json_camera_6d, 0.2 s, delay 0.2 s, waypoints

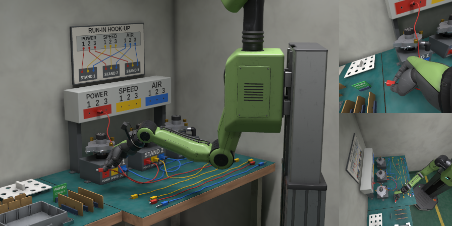R -242 209 2026, -60 78 -18, -32 -2 95, 1, tips 15 36 124, 16 58 125, 7 45 63, -10 43 56. Base. Camera 733, -1 -98 -21
{"arm": {"position": [-0.242, 0.209, 2.026], "rotation": [-0.737, -0.622, -0.264, -0.320, -0.022, 0.947], "gripper": 0.001, "thumb": [0.015, 0.036, 0.124], "index": [0.016, 0.058, 0.125], "middle": [0.007, 0.045, 0.063], "ring": [-0.010, 0.043, 0.056]}, "base": [0.000, 0.000, 0.000]}

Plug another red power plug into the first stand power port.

{"arm": {"position": [-0.212, 0.185, 2.042], "rotation": [-0.702, -0.690, 0.177, 0.033, 0.216, 0.976], "gripper": 0.000, "thumb": [0.019, 0.061, 0.112], "index": [0.020, 0.033, 0.113], "middle": [0.007, 0.044, 0.063], "ring": [-0.010, 0.041, 0.057]}, "base": [0.000, 0.000, 0.000]}
